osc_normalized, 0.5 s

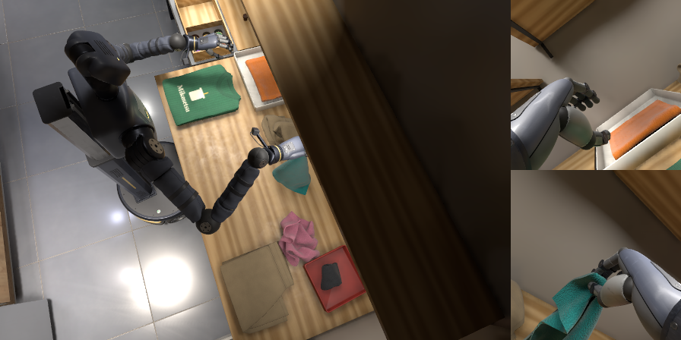R 604 -430 1081, 57 -5 -82, 81 -8 57, 0, tips 18 46 121, 22 57 126, 5 56 125, -13 50 122, -27 52 109. L 569 171 961, 66 -27 -70, -65 27 -71, 52, tips 15 -13 125, 21 -80 125, 4 -81 125, -13 -81 122, -28 -83 110. Base. Camera 169 -710 2136, 21 25 -95, 88 -46 7

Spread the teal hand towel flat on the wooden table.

[-0.314, 0.460, 0.148, -0.012, -0.084, 0.188, 1.00, 0.000, 0.000, 0.000, 0.000, 0.000, 0.000, 0.000, 0.000, 0.000, 0.000, 0.000, 0.000, 0.000, 0.000, 0.000, -0.045, 0.005, -0.016, 0.001, -0.001, -0.041, -0.08, 0.000, 0.000, 0.000, 0.000, 0.000, 0.000, 0.000, 0.000, 0.000, 0.000, 0.000, 0.000, 0.000, 0.000, 0.000, 0.000, 0.000, 0.000]
